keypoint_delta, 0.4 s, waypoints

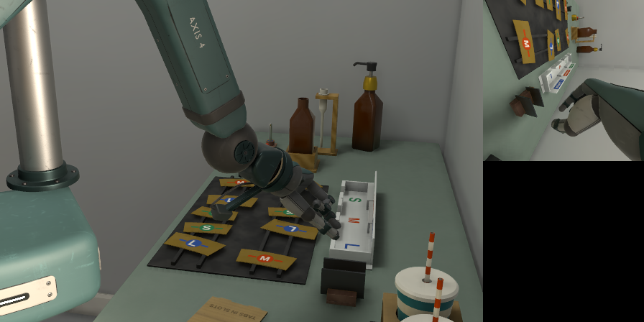R 142 396 832, 69 71 -17, 23 1 97, 10, tips 15 29 124, 15 65 125, 6 44 75. Base. Camera 526, 0 33 95, 100 0 0

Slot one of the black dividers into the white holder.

R500518499499500496501500505t500500501i500500500m500500500 B500500500
